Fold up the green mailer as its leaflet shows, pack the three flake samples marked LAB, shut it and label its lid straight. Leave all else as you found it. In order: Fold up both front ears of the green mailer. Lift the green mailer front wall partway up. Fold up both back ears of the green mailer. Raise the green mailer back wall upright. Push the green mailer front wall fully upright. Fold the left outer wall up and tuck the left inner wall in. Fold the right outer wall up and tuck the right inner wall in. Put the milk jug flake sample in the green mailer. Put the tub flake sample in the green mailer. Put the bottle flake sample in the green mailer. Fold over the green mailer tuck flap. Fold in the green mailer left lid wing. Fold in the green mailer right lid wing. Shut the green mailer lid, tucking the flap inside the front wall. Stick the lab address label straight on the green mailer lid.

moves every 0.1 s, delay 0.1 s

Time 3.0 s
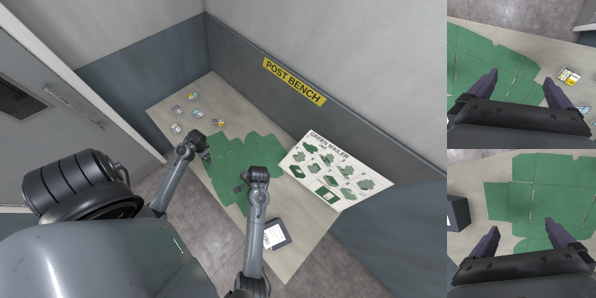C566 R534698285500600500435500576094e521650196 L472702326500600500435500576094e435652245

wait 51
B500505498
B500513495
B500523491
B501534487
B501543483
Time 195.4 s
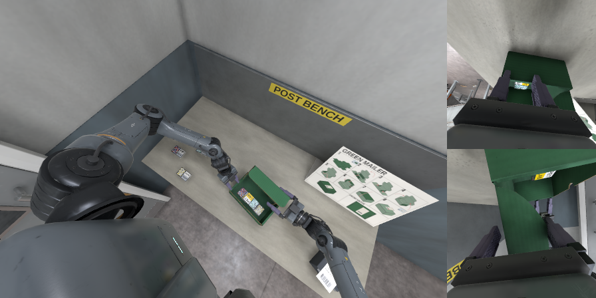C566 R565700272434531568428500431092e587620172 L516718290535586463574499567045e430619332

R506500480
R505501486
R501500495
hold
hold
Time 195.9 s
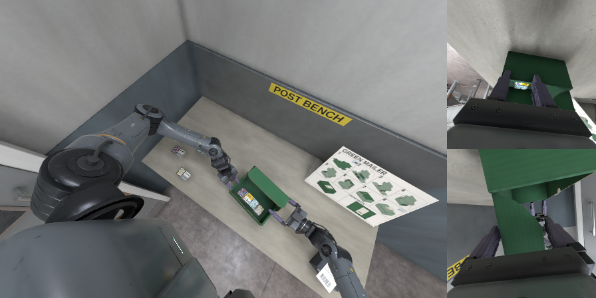C566 R567701265434531568428500431092e588618166 L516718290535586463574499567045e430619332

R501500498500500500491
R508500491
R516497483499500499487
R522485482496500497500
R522472486494500494494
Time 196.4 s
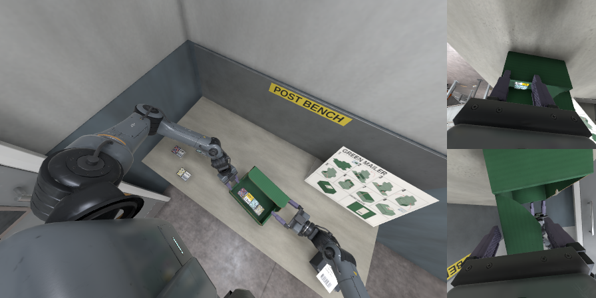C566 R570700261434532568428500431083e589617164 L516718290535586463574499567045e430619332

R518462495491500491500
R511456502489500490500
R508453508488500489500e515461493
R504456511488500488496
R493468518488500488500
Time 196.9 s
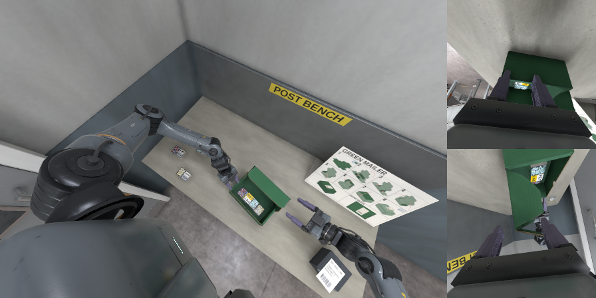C566 R579679259442554561427500431077e597598155 L516718290535586463574499567045e430619332

R481482525487499488500
R473493531488499489500
R470500531489500490500
R474504525492500492500
R482502518495500494500e499496531
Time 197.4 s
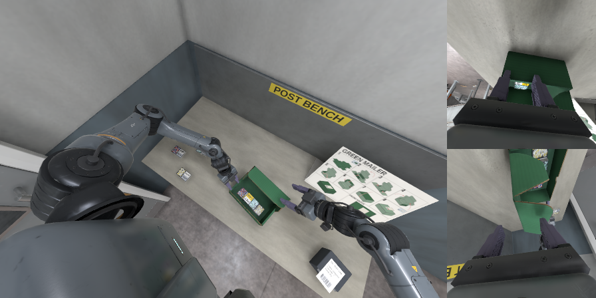C566 R569670273457578545428500431073e601591171 L516718290535586463574499567045e430619332

R491502508497500497500
hold
hold
hold
R499500500
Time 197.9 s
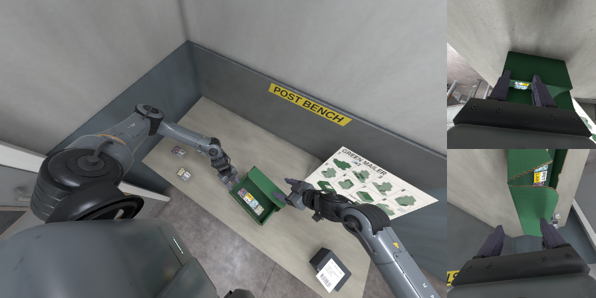C566 R564671278461582541428500431073e600590179 L516719290535586463574499567045e430619332

hold
R497506497500500500490
R493518492
R491523490499500500486
R494520493
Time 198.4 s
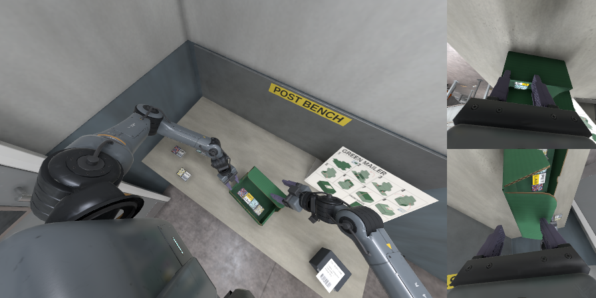C566 R562675277461582541428500431072e600592178 L516719290535586463574499567045e430619332

R497516496500500500490
R496515495
R492515492
R489515488
R487515486
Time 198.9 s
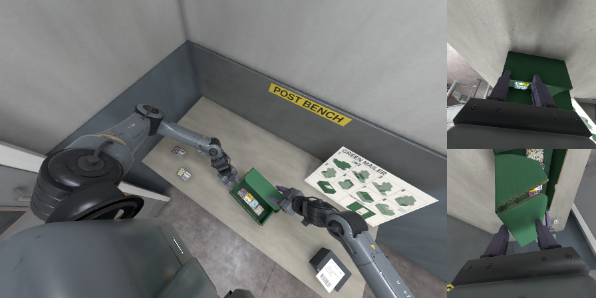C566 R559684273461582541428500431055e598597177 L516719290535586463574499567045e430619332

R486516485
R486517486
R486518487
R487520488e497508496
R489520489e497508498
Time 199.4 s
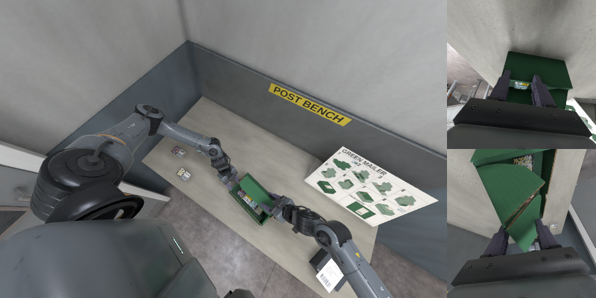C566 R552692266461582541428500431056e597602173 L516719290535586463574499567045e430619332

R491520490e497508498
R492519491
R494517493499500500503
R495516494
R495514495499500500505
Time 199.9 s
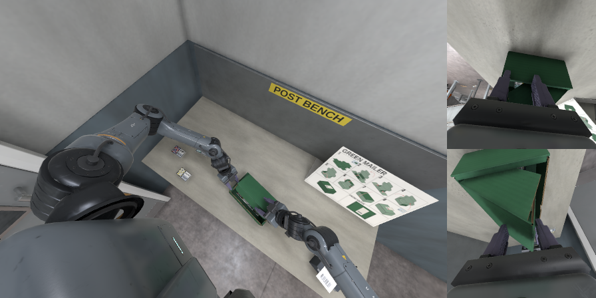C566 R548701262461582542428501431057e595606172 L516718290535586463574499567045e430619332

R496513495
R496512496500500501507
R494512494
R493511493499500500510
R492512492
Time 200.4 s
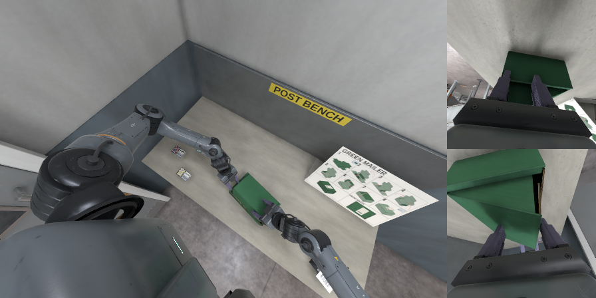C566 R545707260461582542428501431077e593609171 L516718290535586463574499567045e430619332

R493513493499500501503
R493513493499500501500
R495513495
R497513497
R498512498
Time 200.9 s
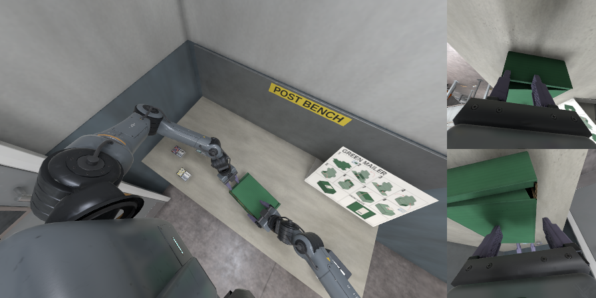C566 R543714257461582541428500431084e591613170 L516718290535586463574499567045e430619332

R499509499
R499505499
R499504499
hold
hold
R500491499501502496496
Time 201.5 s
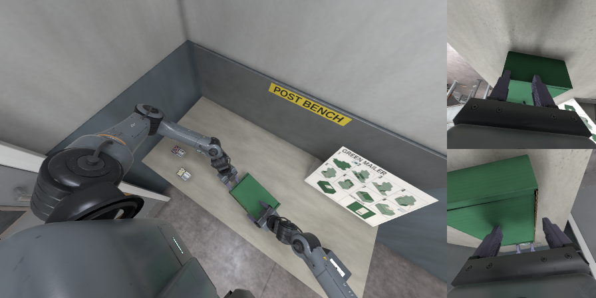C566 R543716257461582542428501431083e590615171 L516718290535586463574499567045e430619332

R501478497503504491488e507489487
R505470493505505488500
R511472486506506485480
R517481477507506484500
R522490470507506484473
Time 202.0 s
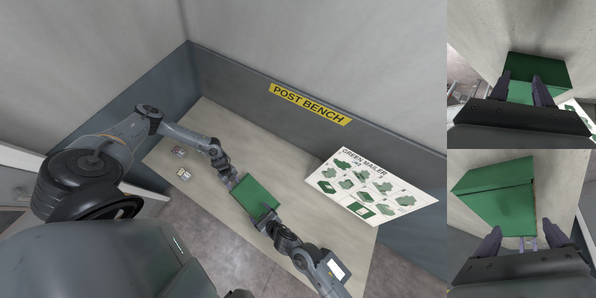C566 R545705254480584550425519437084e593609161 L516718290535586463574499567045e430619332

R526497465507507483500
R528501462507507483465e490494460
R529502461507507483500
R530502461507506483485
R530503460507506483500
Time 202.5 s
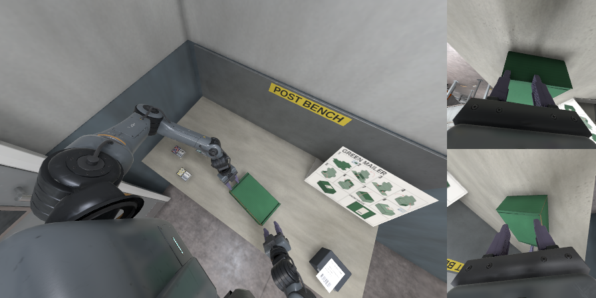C566 R560703235514578561429550451049e588606139 L516719290535586463574499567045e430619332

R531502460507507483492
R531502461507507483500
R530502461507507483492e489510491
R530502461507507482500e489513495
R530501462508507482500e485516493
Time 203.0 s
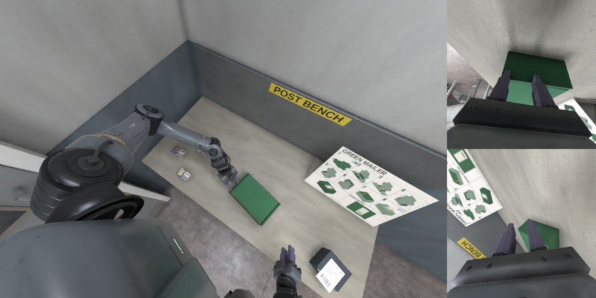C566 R576704213544561566444576466026e581608128 L516718290535586463574499567045e430619332

R529502462508506483500e479518489
R530502462508507483500e474519487
R530503461507507483500e471521488
R529504462507507483500e469524491
R530505463507507483500e465528495
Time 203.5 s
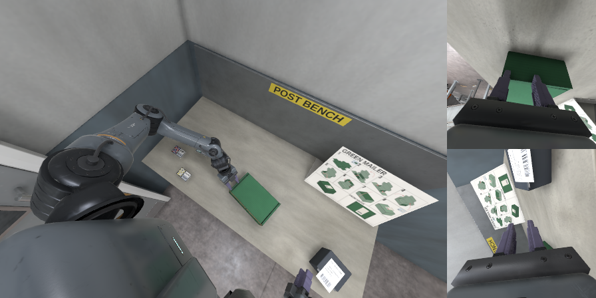C566 R593705192568534565470594483026e569618122 L516719290535586463574499567045e430619332

R528507465507507484500e460530499
R523507470506506487500e460528502
R516506476504504491500e466524504
R509504486502503495500
hold
